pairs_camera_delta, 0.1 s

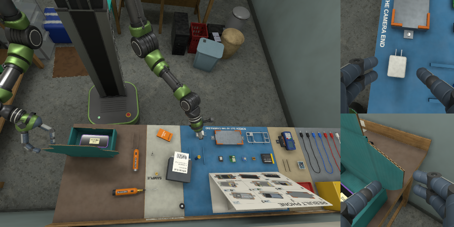R -553 141 739, 42 88 22, -78 48 -40, 45, tips 0 -32 146, 12 30 146, -12 30 146. L 176 92 946, 36 36 86, 4 92 -40, 55, tips 0 37 145, 12 -36 147, -12 -36 147. Base. Camera 958, 12 -40 -91

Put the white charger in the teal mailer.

R: position x=+0 y=+0 z=+0 thumb thumb_x=+0 thumb_y=+0 thumb_z=+0 index index_x=+0 index_y=+0 index_z=+1 middle middle_x=+0 middle_y=+0 middle_z=+1 | L: position x=+1 y=+14 z=+29 rotation rx=+0.0 ry=+0.2 rz=+0.5 grip=+1 thumb thumb_x=+0 thumb_y=+0 thumb_z=+0 index index_x=+0 index_y=+0 index_z=+0 middle middle_x=+0 middle_y=+0 middle_z=+0 | base forward=+0 left=+0 turn_left=+0.0
